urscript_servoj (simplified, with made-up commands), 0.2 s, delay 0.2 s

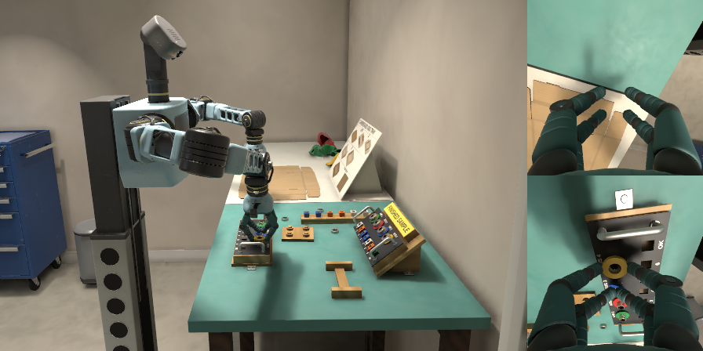R joints 97 55 -114 132 81 -64 -97, 345 -130 64, 2 17 -98, -99 11 0, 27, tips 18 -22 130, 19 22 131, -19 7 126, -19 -6 126. L joints 121 92 -127 139 -96 87 -115, 317 308 111, 0 0 -100, -95 -30 0, 24, tips 19 20 131, 19 -20 131, -19 -20 131, -19 19 131. Torso joints 723. Base. Camera 394 -1336 561, -3 97 -26, 100 2 -3
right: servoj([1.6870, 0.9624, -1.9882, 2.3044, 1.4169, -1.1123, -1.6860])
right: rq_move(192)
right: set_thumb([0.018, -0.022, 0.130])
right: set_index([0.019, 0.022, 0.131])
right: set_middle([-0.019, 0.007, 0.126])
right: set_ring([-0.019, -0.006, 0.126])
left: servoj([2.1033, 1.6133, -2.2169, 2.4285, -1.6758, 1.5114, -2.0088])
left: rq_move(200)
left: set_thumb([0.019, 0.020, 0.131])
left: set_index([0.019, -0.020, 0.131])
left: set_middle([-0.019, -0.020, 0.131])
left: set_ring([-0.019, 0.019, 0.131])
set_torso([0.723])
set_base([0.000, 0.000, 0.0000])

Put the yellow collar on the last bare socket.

right: servoj([1.6608, 0.9545, -2.0037, 2.2906, 1.3827, -1.0929, -1.6823])
right: rq_move(225)
right: set_thumb([0.018, -0.009, 0.127])
right: set_index([0.019, 0.001, 0.123])
right: set_middle([-0.019, 0.002, 0.124])
right: set_ring([-0.019, -0.001, 0.124])
left: rq_move(199)
left: set_ring([-0.019, 0.019, 0.130])
set_base([0.000, 0.000, -0.0002])
